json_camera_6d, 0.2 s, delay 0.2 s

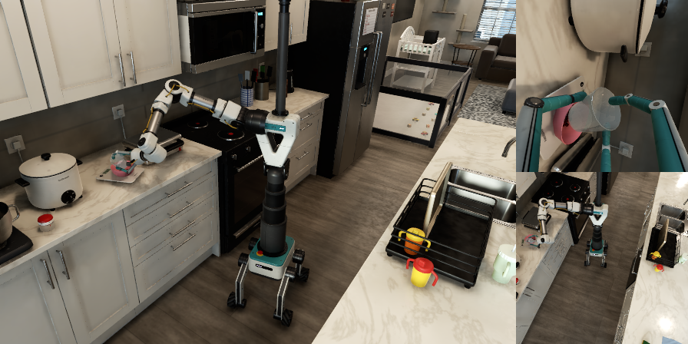R -737 -62 1935, -85 10 51, -9 -99 4, 53, tips 0 -38 199, 17 10 197, -30 27 199. Base. Camera 1051, 3 -88 -48
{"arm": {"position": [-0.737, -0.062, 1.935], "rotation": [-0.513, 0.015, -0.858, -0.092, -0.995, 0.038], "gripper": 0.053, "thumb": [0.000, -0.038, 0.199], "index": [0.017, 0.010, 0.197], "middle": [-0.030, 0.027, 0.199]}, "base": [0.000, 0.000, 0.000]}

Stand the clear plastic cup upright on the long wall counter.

{"arm": {"position": [-0.742, 0.034, 1.882], "rotation": [-0.430, -0.447, -0.784, -0.125, -0.831, 0.542], "gripper": 0.043, "thumb": [0.000, -0.029, 0.198], "index": [0.023, 0.013, 0.198], "middle": [-0.023, 0.012, 0.198]}, "base": [0.000, 0.000, 0.000]}
